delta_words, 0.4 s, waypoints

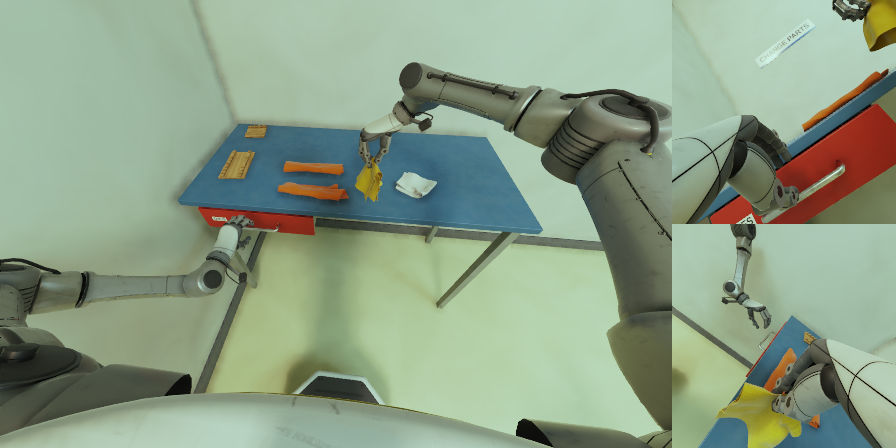R 110 414 593, -2 100 0, -100 -2 10, 0, tips 17 41 135, 25 54 136, 6 54 136, -12 52 131. L -311 632 490, 11 68 73, -8 73 -67, 35, tips 14 -25 134, 25 -77 135, 7 -76 136, -12 -77 132. Base. Head 6 50. Camera 739, 0 77 64, 100 0 0

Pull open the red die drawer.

R right 0t502521493i497488495m500493497r500500500 L left 7 down 26 away 17 tipaway 4 ccw 1 close 1t500500500i500501500m500500500 B500500500 E500500
